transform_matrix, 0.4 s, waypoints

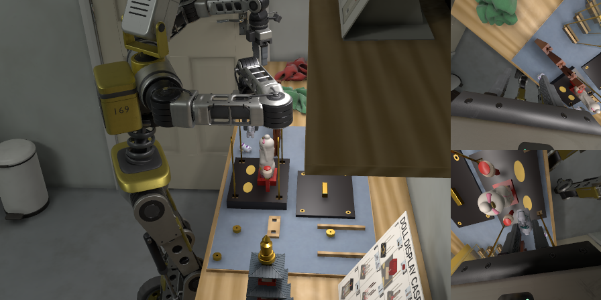R 332 -72 212, 0 1 -100, -90 43 0, 25. L 470 223 304, 0 0 -100, 11 -99 1, 57. Base. Camera -165 -1656 1186, 21 82 -54, 96 -28 -6
right matrix: -0.435 -0.900 0.005 0.332 -0.900 0.435 0.005 -0.072 -0.007 -0.002 -1.000 0.212; gripper: 0.025
left matrix: 0.994 0.105 0.004 0.470 0.105 -0.994 -0.005 0.223 0.003 0.005 -1.000 0.304; gripper: 0.057
base: 0.000 0.000 0.000

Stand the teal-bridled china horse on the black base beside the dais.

right matrix: -0.428 -0.904 0.007 0.329 -0.904 0.428 0.007 -0.065 -0.010 -0.003 -1.000 0.113; gripper: 0.022
left matrix: 0.995 0.097 0.003 0.470 0.097 -0.995 0.001 0.223 0.003 -0.001 -1.000 0.304
